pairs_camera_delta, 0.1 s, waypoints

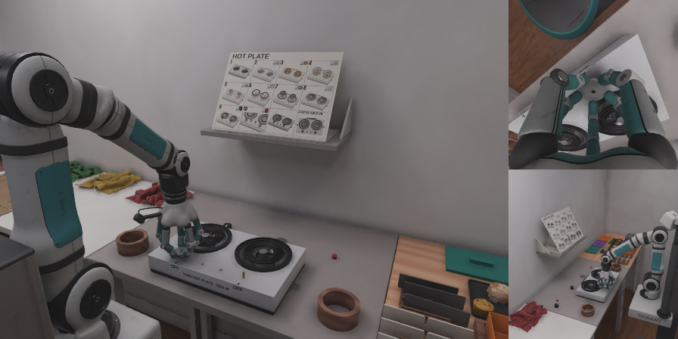R -205 220 945, 1 94 33, 45 -30 84, 39, tips 0 -26 147, 25 -8 146, 16 22 146, -17 23 146, -26 -8 146. Base. Camera 609, -1 -94 -33

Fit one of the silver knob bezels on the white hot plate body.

position x=+0 y=+5 z=+2 rotation rx=+0.1 ry=+0.3 rz=+0.5 grip=-15 thumb thumb_x=+0 thumb_y=+5 thumb_z=-2 index index_x=-5 index_y=+0 index_z=-2 middle middle_x=-4 middle_y=-5 middle_z=-3 ring ring_x=+3 ring_y=-5 ring_z=-2 little little_x=+6 little_y=+1 little_z=-2 | base forward=+0 left=+0 turn_left=+0.0
